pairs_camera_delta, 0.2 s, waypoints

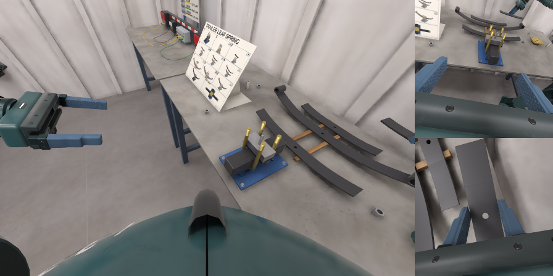R 683 -2 511, -14 31 94, 94 -26 22, 44. L -231 -38 337, 89 0 45, 33 67 -66, 110. Base. Head 0 48. Camera 483, 0 -67 -74

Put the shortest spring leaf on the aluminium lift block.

R: position x=-8 y=-6 z=-2 rotation rx=-0.2 ry=-0.1 rz=-0.2 grip=-10 | L: position x=+0 y=+0 z=+0 | base forward=+0 left=+0 turn_left=+0.0 | head pan=+0.0 tilt=-0.1
